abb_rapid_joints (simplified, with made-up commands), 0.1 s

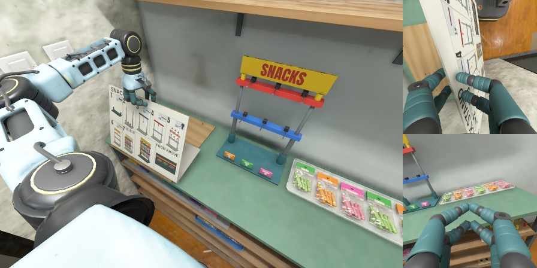R joints -4 88 -86 140 96 78 48, 285 -266 155, 97 9 -21, 6 -98 -19, 0, tips 19 -7 130, 19 6 130, -19 7 130, -19 -6 130. L joints 77 97 -70 88 91 -103 -9, 341 580 279, -10 -1 -100, -100 1 10, 17, tips 19 -14 116, 19 -48 133, -19 -42 134, -19 -8 117. Torso joints 781. Base. Head 42 46. Camera 111 55 663, 52 47 -72, 67 -74 0
T_ROB_R: MoveAbsJ [-3.7,87.7,-86.3,139.6,95.9,78.3,48.0], v10, fine, tool0;
T_ROB_R: g_MoveTo 0.0;
T_ROB_R: Set_thumb [18.5,-7.3,130.4];
T_ROB_R: Set_index [18.6,5.9,130.1];
T_ROB_R: Set_middle [-18.6,7.3,130.1];
T_ROB_R: Set_ring [-18.6,-5.8,130.4];
T_ROB_L: MoveAbsJ [77.3,96.8,-70.2,88.3,91.0,-102.8,-8.8], v10, fine, tool0;
T_ROB_L: g_MoveTo 17.3;
T_ROB_L: Set_thumb [18.6,-14.4,115.9];
T_ROB_L: Set_index [18.6,-47.9,133.2];
T_ROB_L: Set_middle [-18.6,-41.9,133.7];
T_ROB_L: Set_ring [-18.6,-7.7,116.9];
Set_torso [781.2];
Set_base [0.0,0.0,0.0];
Set_head [42.1,46.0];

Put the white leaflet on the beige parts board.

T_ROB_R: Set_thumb [18.5,-4.4,129.5];
T_ROB_R: Set_index [18.6,3.4,129.1];
T_ROB_R: Set_middle [-18.6,4.6,128.7];
T_ROB_R: Set_ring [-18.6,-2.3,129.1];
T_ROB_L: MoveAbsJ [77.5,96.5,-69.8,88.0,90.9,-103.3,-8.8], v20, fine, tool0;
T_ROB_L: g_MoveTo 17.4;
T_ROB_L: Set_thumb [18.6,-14.3,116.5];
T_ROB_L: Set_index [18.6,-47.8,133.3];
T_ROB_L: Set_middle [-18.6,-42.0,133.0];
T_ROB_L: Set_ring [-18.6,-8.3,118.4];
Set_base [0.0,-0.2,0.0];
